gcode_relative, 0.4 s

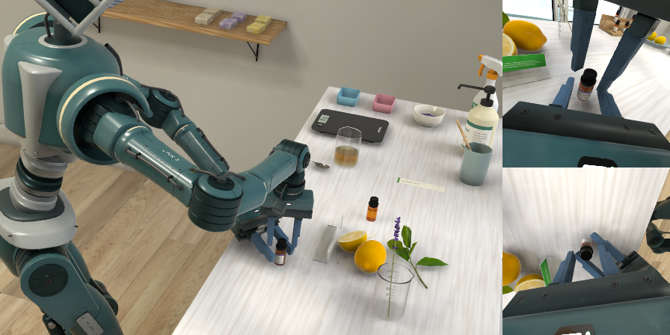R 403 -361 62, 0 0 -100, -87 49 0, 43. L 402 -358 28, 16 -94 -31, -99 -17 0, 44. Camera -399 -1580 994, 44 77 -46, 88 -46 8

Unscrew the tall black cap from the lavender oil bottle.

T1 G91 G1 X0.0 Y-0.1 Z0.0
T2 G91 G1 X0.4 Y-1.7 Z-0.7
